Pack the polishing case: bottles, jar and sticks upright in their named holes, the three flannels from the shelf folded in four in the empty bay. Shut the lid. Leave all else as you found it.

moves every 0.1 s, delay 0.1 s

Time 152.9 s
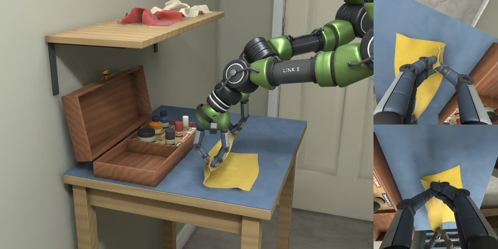C519 R531618579500600500594500466000t500495643i512498644m488503647e624541608 L513622533500600501401500511000t500506645i512495647m488496647e599539487

R519517497 L515508496
R519518497 L515508496
R519517497 L515508497
R517515496 L515508496
R516513496 L516508496
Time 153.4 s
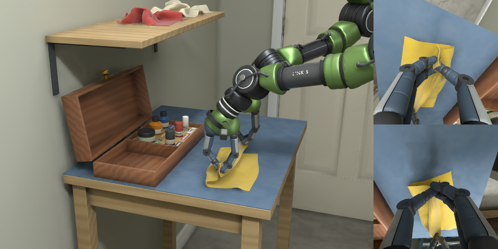C519 R539626578500600500594500466000t500495643i512498644m488503647e627541610 L519626532500600501401500511000t500506645i512495647m488496647e602538483

R516512496 L516508495
R515511497 L515508496
R509509498 L510507497
R503507499 L503506499
R498506501 L499505501
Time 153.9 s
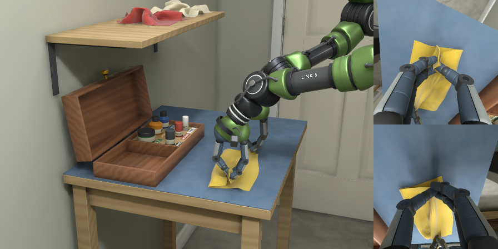C519 R544630576500600499594500466000t500495643i512498644m488503647e628540612 L524629530500600501401500511000t500506645i512495647m488496647e604537481

R496506501 L497506501
R495506502 L497506501
R496505502 L497505501
R498503501
hold
